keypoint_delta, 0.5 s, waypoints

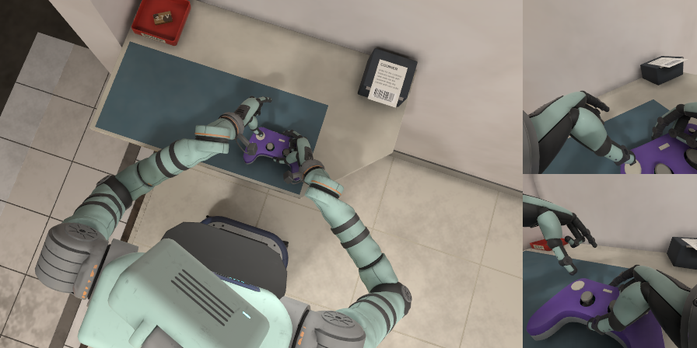R 62 1166 265, -67 71 23, 33 1 94, 41, tips 14 3 104, 13 74 105, 5 38 53. L 19 1113 330, 48 88 2, -24 15 -96, 53, tips 12 5 104, 12 -84 105, 5 -36 62. Base. Camera 1204, 1 99 16, 100 -1 0

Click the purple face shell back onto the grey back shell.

R500507499506502516496501487t502536494i503467494m500500500 L500500500499501496502500504t500500500i500500500m500500500 B500500500
